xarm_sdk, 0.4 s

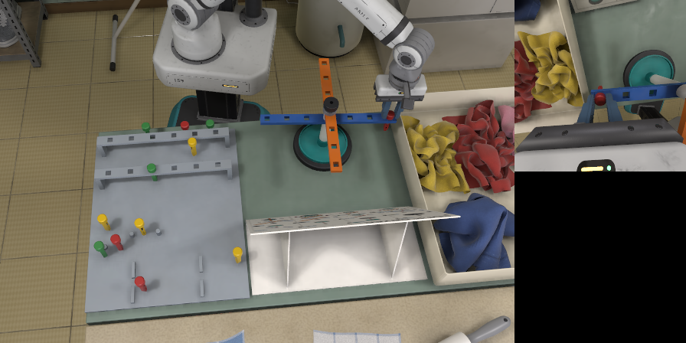R 334 552 150, 2 1 -100, 15 -99 -1, 21. Camera 1157 313 1208, -50 -6 -87, -13 99 1
arm.set_servo_cartesian([334.0, 552.2, 149.7, -179.6, -1.0, 8.6])
arm.set_gripper_position(159)

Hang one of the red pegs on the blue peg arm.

arm.set_servo_cartesian([334.0, 552.4, 149.1, -179.5, -1.0, 8.6])
arm.set_gripper_position(252)
